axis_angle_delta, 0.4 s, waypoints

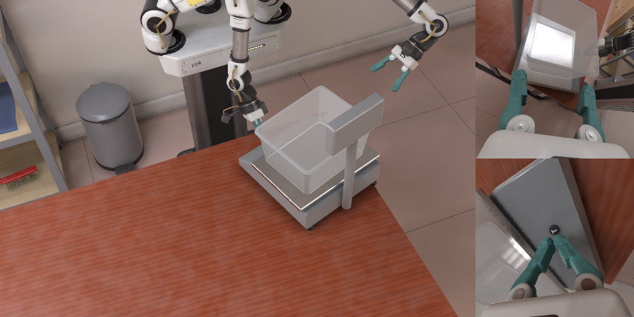R 358 23 102, 49 16 -86, -86 -7 -51, 0. L 493 358 332, 11 -78 -62, -95 -27 17, 72. Camera 1641 -392 1570, -63 16 -76, 33 94 -7

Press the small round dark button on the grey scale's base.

right position: 1.6 0.6 -2.6; rotation: 0.78 -0.35 -0.51 0.1
left position: 0.1 0.0 0.0; rotation: 0.16 0.67 -0.72 0.1
